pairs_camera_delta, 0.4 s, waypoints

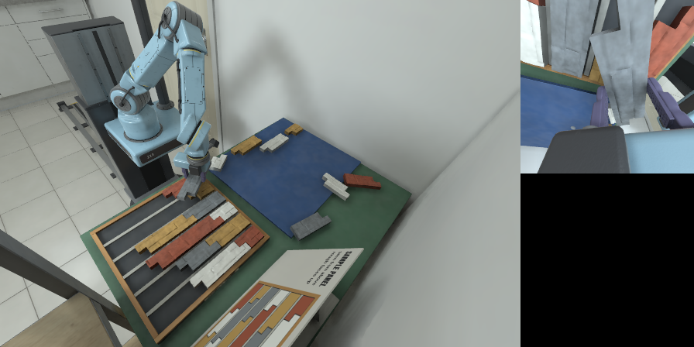R -197 15 795, -7 67 74, -98 -19 8, 49. Camera 700, 7 -67 -74

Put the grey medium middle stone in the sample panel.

position x=-56 y=+66 z=-60 rotation rx=-2.0 ry=+17.7 rz=+19.9 grip=-10
